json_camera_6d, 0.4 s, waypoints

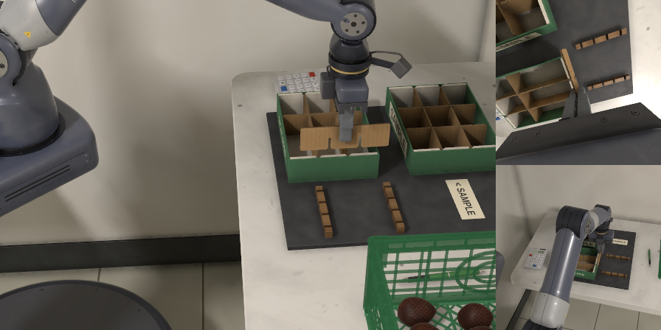R 166 -56 1416, 1 81 59, 6 59 -81, 3. Camera 1659, -2 -81 -59
{"arm": {"position": [0.166, -0.056, 1.416], "rotation": [0.998, -0.048, 0.042, 0.063, 0.587, -0.807], "gripper": 0.003}}

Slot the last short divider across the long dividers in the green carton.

{"arm": {"position": [0.147, -0.095, 1.488], "rotation": [0.998, -0.047, 0.043, 0.063, 0.587, -0.807], "gripper": 0.000}}
